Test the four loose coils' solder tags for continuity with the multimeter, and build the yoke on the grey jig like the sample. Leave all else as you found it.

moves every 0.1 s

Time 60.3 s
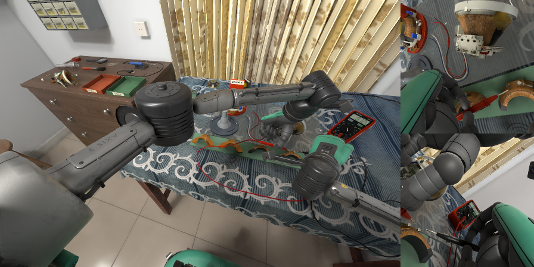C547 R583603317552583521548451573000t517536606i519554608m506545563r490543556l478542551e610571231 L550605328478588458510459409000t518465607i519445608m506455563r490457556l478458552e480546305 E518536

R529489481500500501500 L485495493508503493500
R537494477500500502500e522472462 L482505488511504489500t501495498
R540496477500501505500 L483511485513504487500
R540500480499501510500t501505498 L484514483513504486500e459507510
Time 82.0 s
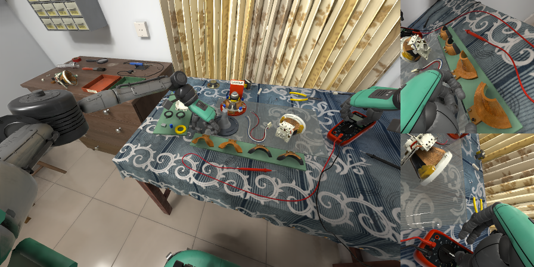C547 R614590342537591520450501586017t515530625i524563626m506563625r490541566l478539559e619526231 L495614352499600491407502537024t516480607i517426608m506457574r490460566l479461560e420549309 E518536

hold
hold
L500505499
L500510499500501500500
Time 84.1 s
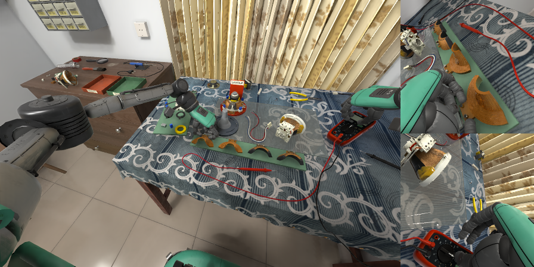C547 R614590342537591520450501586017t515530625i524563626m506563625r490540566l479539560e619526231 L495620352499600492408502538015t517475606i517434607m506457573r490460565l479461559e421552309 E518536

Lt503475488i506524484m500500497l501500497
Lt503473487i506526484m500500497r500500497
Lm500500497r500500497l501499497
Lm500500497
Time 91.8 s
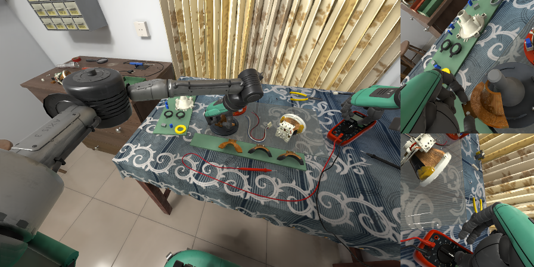C547 R614590342537591520450501586017t515530625i524563626m506563625r490540566l479539560e619526231 L509604353506600497578494438013t518471605i517432611m506455563r490457556l478458551e447543315 E518536

L497500499501520500500
L498500499501521500500e482493500
L498500499501521500500t500478489i507530476
L498499500501521500500
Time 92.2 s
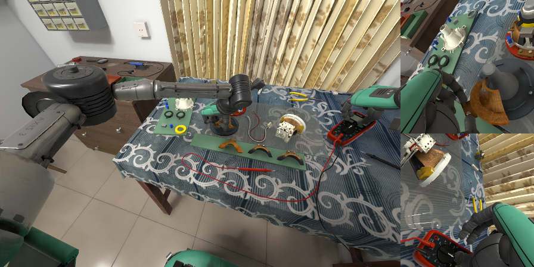C547 R614590342537591520450501586017t515530625i524563626m506563625r490540566l479539560e619526231 L507605353505600497558495419013t518472606i517432610m506455563r490457556l478458551e439541315 E518536

L497500500500521500500
L496500500500520500500t501476487i506528479
L496500500500520499500t502474485i506527482
L497500499501520499500t502473483i505525485
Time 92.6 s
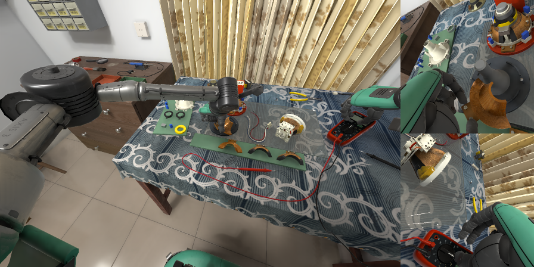C547 R614590342537591520450501586017t515530625i524563626m506563625r490540566l479539560e619526231 L506605353504600496533494406015t518476610i518437606m506455563r490457556l478458551e431540314 E518536

L496500499501521499500t502471481i505523487
L496500499501521500500
L496500500501520500500
L497500499500520499500
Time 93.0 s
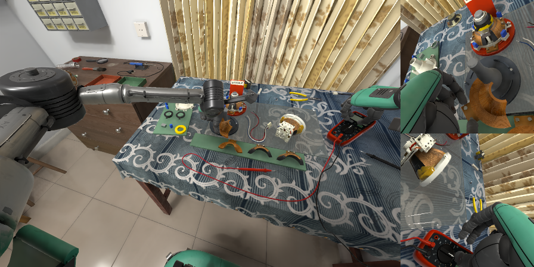C547 R614590342537591520450501586017t515530625i524563626m506563625r490540566l479539560e619526231 L505605353503600496505496400015t518476610i518437606m506455563r490457556l478458551e423540312 E518536

L496500499500520499500
L496500500500520499500t501471479i504522488
L496500500501520499500
L497500500501521499500
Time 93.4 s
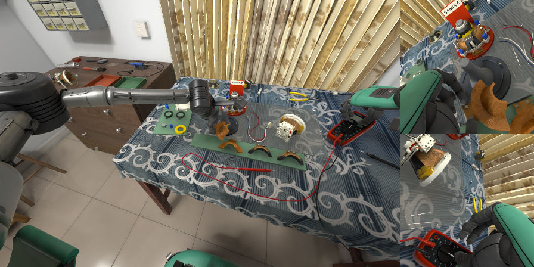C547 R614590342537591520450501586017t515530625i524563626m506563625r490540566l479539560e619526231 L504606352503600495477496403014t517474610i519435608m506455563r490457556l478458551e416540309 E518536

L497500499501521499500i504524485
L497500499500520499500t502474481i504526482
L496500499500520499500e488496494
L496500500500520499500t503475483i506528480
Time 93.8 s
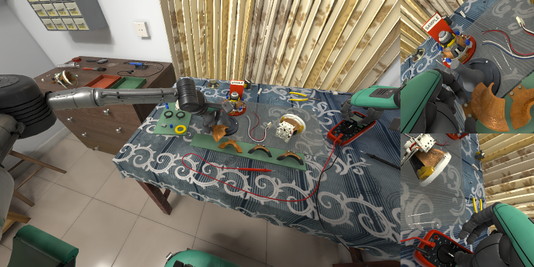C547 R614590342537591520450501586017t515530625i524563626m506563625r490540566l479539560e619526231 L502606352503600495451497413014t517472608i518433610m506455563r490457556l478458551e410540306 E518536

L496500500500521499500
L496500500500520499500
L496500500500520499500
L496500500500520499500t503475484i506525482
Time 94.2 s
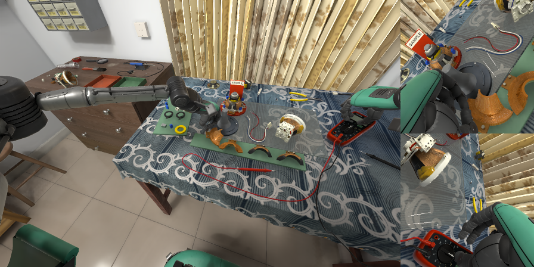C547 R614590342537591520450501586017t515530625i524563626m506563625r490540566l479539560e619526231 L501606352503600494429498430000t518461601i520449601m506455562r490457556l478458551e407539304 E518536

L496501500500521499500t502483492i503515493
L497501499500520499500t499508505i499495506m500502512r500503510l501503509
L498500499500513500500t499504504i499500505
L499500500500506500500t499503503
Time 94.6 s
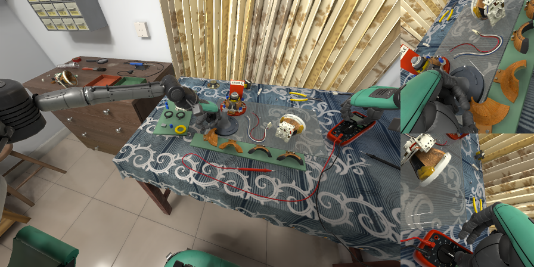C547 R614590342537591520450501586017t515530625i524563626m506563625r490540566l479539560e619526231 L500606352502600493415498447000t518464606i519447607m507457573r490460565l479461559e406540304 E518536

L500499500t500499501
Lt500497500
Lt500498500i500497500
L499501500500496499500t500505500i499490500
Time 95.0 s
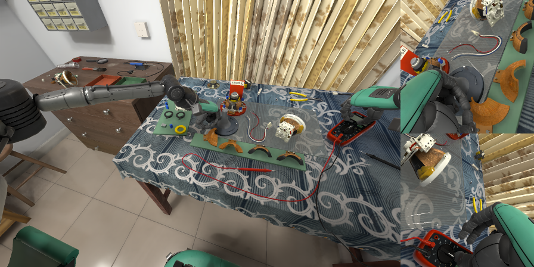C547 R614590342537591520450501586017t515530625i524563626m506563625r490540566l479539560e619526231 L500606352502600493415498448000t518462606i519448608m507457574r490460566l479461560e406540304 E518536

L498502499501490498500t500511500i498485500
L497503498501485498500t499515501i498483500
L496502498501482498500t499512500i498487500
L496502499501481497500t499508500
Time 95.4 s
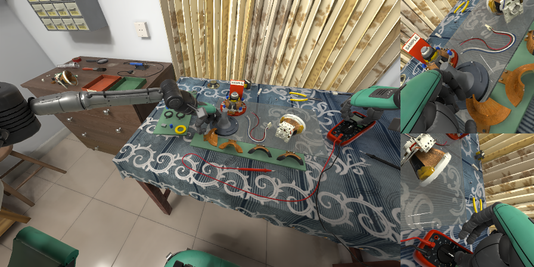C547 R614590342537591520450501586017t515530625i524563626m506563625r490540566l479539560e619526231 L499607352506600495427501431021t517478607i517427608m507457574r490460566l479461560e404540302 E518536

L497503499502481497500
L497503498502481497500
L497503498502481498500
L497502498502481497500
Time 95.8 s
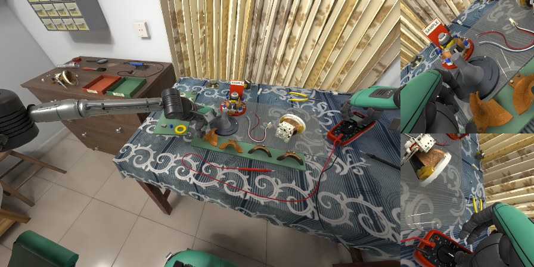C547 R614590342537591520450501586017t515530625i524563626m506563625r490540566l479539560e619526231 L498609351510599500448506415024t516480606i516426608m507457574r490460566l479461560e402543301 E518536

L497503498502481497500e502504501
L497503498502481498500
L497502499502481498500
L497503498502480498500
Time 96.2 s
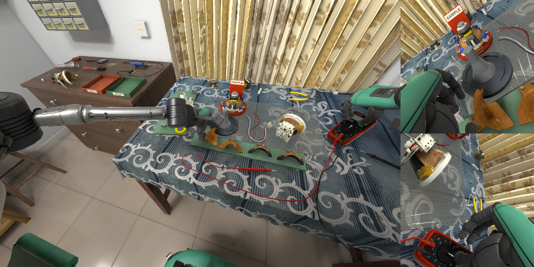C547 R614590342537591520450501586017t515530625i524563626m506563625r490540566l479539560e619526231 L496609351513599506472510405024t516480606i516426608m507457574r490460566l479461560e402544301 E518536

L497504498503480498500
L498507498502484499500
L499510499502490499500
L499510500501495499500
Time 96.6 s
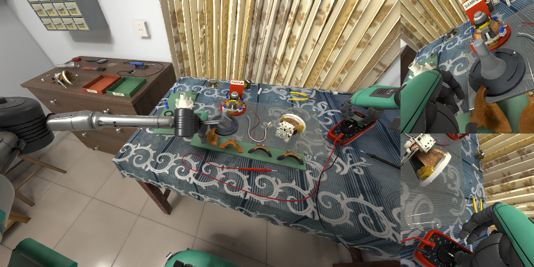C547 R614590342537591520450501586017t515530625i524563626m506563625r490540566l479539560e619526231 L496613351513598512491513401024t516480606i516426608m507457574r490460566l479461560e405548303 E518536

hold
L500501499500499500500
hold
hold
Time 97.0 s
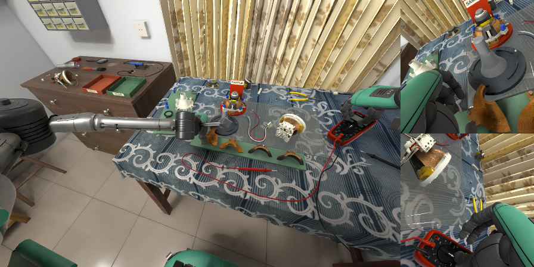C547 R614590342537591520450501586017t515530625i524563626m506563625r490540566l479539560e619526231 L496613350513598512493513401024t516480606i516426608m507457574r490460566l479461560e406549303 E518536

L500505500499501500500
L500510500
L500513500
L501512500499500500500
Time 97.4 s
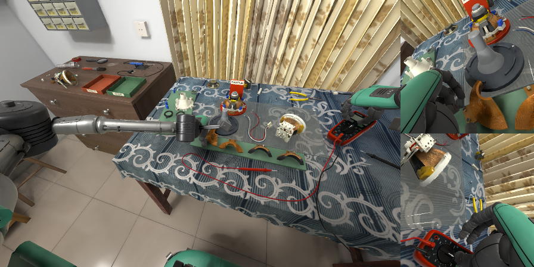C547 R614590342537591520450501586017t515530625i524563626m506563625r490540566l479539560e619526231 L496617351513598511492512401024t516480606i516426608m507457574r490460566l479461560e406550303 E518536

L500511500e503501501
L500509500
L500505500
hold
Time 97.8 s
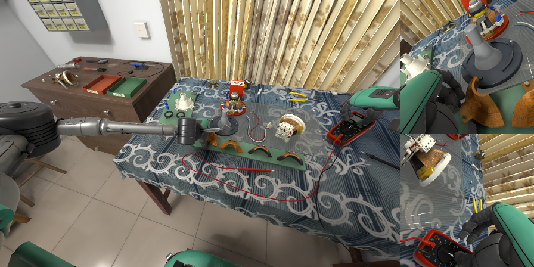C547 R614590342537591520450501586017t515530625i524563626m506563625r490540566l479539560e619526232 L496620351513599510492511401024t516480606i516426608m507457574r490460566l479461560e407551303 E518536

hold
Lt501497501i501505500
hold
Lt501496501i501505500
Li501505500
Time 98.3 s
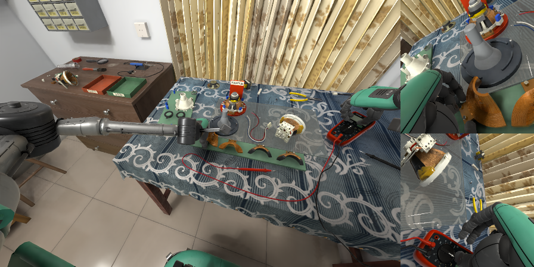C547 R614590342537591520450501586017t515530625i524563626m506563625r490540566l479539560e619526232 L496620351513599510492511401019t516477606i517431608m507457574r490460566l479461560e407551303 E518536

Lt500497501i500505500
Li500505500
Lt500498499i500504498
Lt502487496i503513493m500500497r500500498l500500498
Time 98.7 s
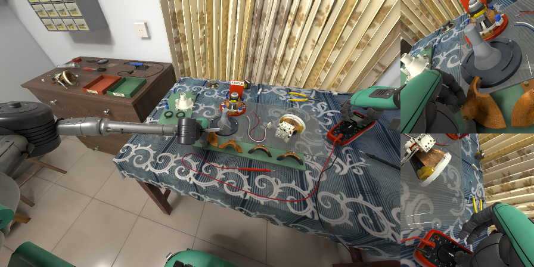C547 R614590342537591520450501586017t515530625i524563626m506563625r490540566l479539560e619526232 L496620351513599510492511401015t516476606i517434608m507457574r490460566l479461560e407551303 E518536

Lt503477490i505521486r500500497
Lt503474488i505524484m500500497r500500497l501500497
Lt503473487i505526483m500500497r500500497
Lm500500497r500500497l501499497
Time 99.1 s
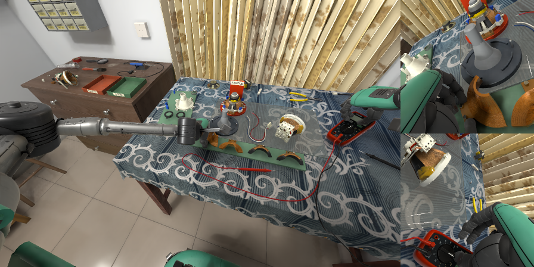C547 R614590342537591520450501586017t515530625i524563626m506563625r490540566l479539560e619526232 L496620351513599510492511401014t517475606i518434608m507457570r490460562l479461557e407551303 E518536

Lm500500497r500500497
Lm500500497r500500497l500500498
Li505527482m500500497r500499497l500500498
hold
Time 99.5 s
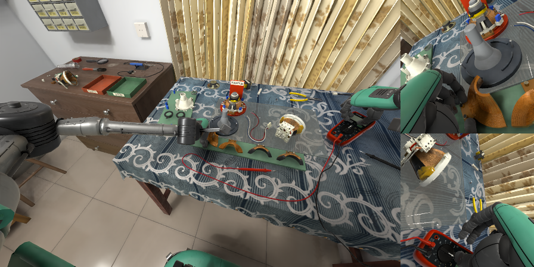C547 R614590342537591520450501586017t515530625i524563626m506563625r490540566l479539560e619526232 L496620351513599510492511401014t517474607i518434608m507457566r490460559l479460554e407551303 E518536

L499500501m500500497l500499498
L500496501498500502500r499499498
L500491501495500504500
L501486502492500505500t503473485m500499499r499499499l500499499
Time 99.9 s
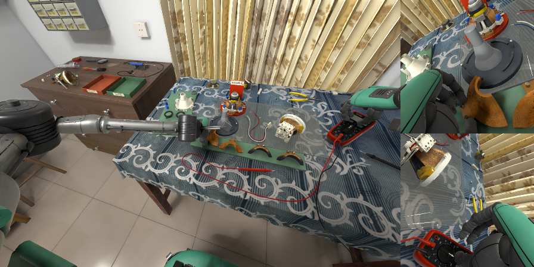C547 R614590342537591520450501586017t515530625i524563626m506563625r490540566l479539560e619526231 L496619351511599507491508401014t518474608i517434608m507457564r490459557l479459552e408550304 E518536

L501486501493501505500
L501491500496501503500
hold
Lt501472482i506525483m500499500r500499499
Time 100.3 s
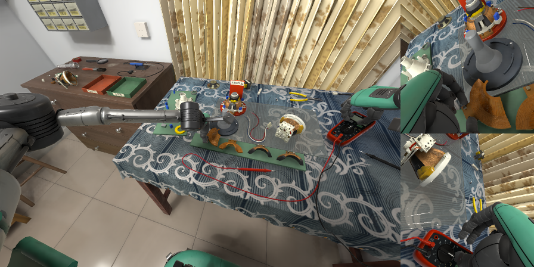C547 R614590342537591520450501586017t515530625i524563626m506563625r490540566l479539560e619526231 L496615351506600500490501400010t519472608i518439607m507456563r490458556l478459551e409548305 E518536

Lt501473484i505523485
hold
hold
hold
